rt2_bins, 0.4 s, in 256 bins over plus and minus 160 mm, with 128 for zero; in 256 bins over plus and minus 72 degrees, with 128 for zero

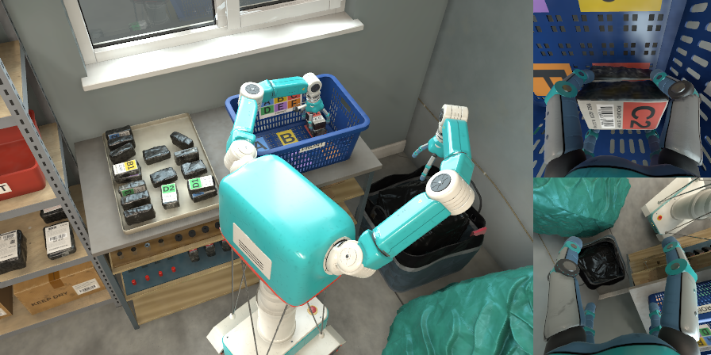R 509 -195 339, 0 0 -100, -12 99 0, 126, tips 0 -73 123, 72 0 123, 0 72 123, -72 0 123. L 598 434 74, 17 -6 -98, -43 89 -12, 98, tips 0 56 124, 56 0 123, 0 -55 123, -54 0 124. Base. Camera -585 -640 1447, 43 51 -75, 77 -64 0

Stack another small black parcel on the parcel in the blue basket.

0 128 128 128 128 128 128 0 128 128 128 128 128 128 128 128 128 128 128 128 128 129 131 128 128 128 41 127 142 128 150 122 129 125 112 128 111 122 128 128 128 128
